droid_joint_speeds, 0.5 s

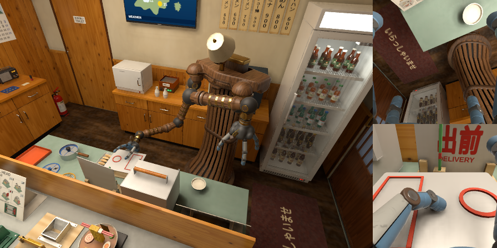R joints 41 14 -32 86 83 -45 61, 847 -227 106, 82 56 -9, 35 -62 -71, 4, tips 0 12 160, 110 0 179, -3 36 190, -33 6 190. L joints -21 109 66 110 -117 -104 44, 485 519 543, -1 0 -100, 77 -64 0, 195, tips 0 110 179, 110 0 179, 0 -110 179, -110 0 179. Torso joints 368. Base. Camera 1279 912 1319, -56 -58 -60, -74 68 3

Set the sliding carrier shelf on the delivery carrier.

[0.08, -0.08, 0.03, 0.16, -0.10, -0.11, 0.10, 1.00, 0.000, -0.002, -0.002, 0.000, 0.000, 0.000, 0.000, 0.000, 0.000, 0.000, 0.000, 0.000, 0.00, 0.00, 0.00, 0.00, 0.00, 0.00, 0.00, 0.00, 0.000, 0.000, 0.000, 0.000, 0.000, 0.000, 0.000, 0.000, 0.000, 0.000, 0.000, 0.000, 0.000, 0.000, 0.000, 0.000]
